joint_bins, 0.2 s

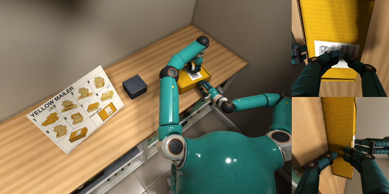R joints 93 59 -76 135 -2 -73 89, 544 -23 46, 86 40 -31, 29 13 95, 12, tips 0 -15 146, 12 14 146, -12 14 146. L joints 136 33 -94 54 -70 87 74, 642 26 89, 5 1 -100, 89 45 5, 9, tips 0 16 146, 12 -10 146, -12 -12 146. Torso joints 327. Base. Camera -118 344 976, 53 -1 -85, -2 -100 0

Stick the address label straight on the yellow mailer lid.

128 128 128 128 128 128 128 26 128 128 128 128 129 128 128 129 128 129 132 129 144 127 126 139 18 128 127 128 128 127 128 128 128 128 128 128 128 128
